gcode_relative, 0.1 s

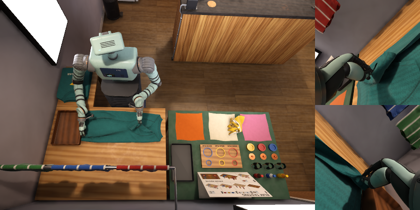R 472 -274 51, 51 1 -86, 86 1 51, 0, tips 15 37 102, 19 48 105, 3 45 104. L 365 185 101, 24 5 -97, -96 -17 -24, 0, tips 12 -45 101, 18 -46 106, 4 -34 99. Base. Camera 761 280 1495, -37 3 -93, -2 100 4

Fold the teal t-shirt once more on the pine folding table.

T1 G91 G1 X-3.4 Y0.7 Z-2.9 A0.0 B-0.7 C0.0 S0.0
T2 G91 G1 X-7.1 Y0.1 Z-9.3
